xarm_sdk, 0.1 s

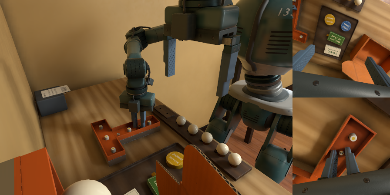R 459 -195 38, 0 0 -100, -58 82 0, 17. L 509 62 307, 0 0 -100, 0 100 0, 110. Base. Camera 784 272 452, -54 -70 -48, -78 63 -4
right.set_servo_cartesian([459.0, -195.3, 38.2, -180.0, 0.0, -144.9])
right.set_gripper_position(134)
left.set_servo_cartesian([509.3, 62.2, 307.3, -180.0, 0.0, -179.9])
left.set_gripper_position(850)
base.move(0.0, 0.0, 0.0)

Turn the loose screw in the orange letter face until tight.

right.set_servo_cartesian([459.0, -195.3, 38.2, -180.0, 0.0, -144.8])
right.set_gripper_position(3)
base.move(-0.3, -0.1, 0.0)
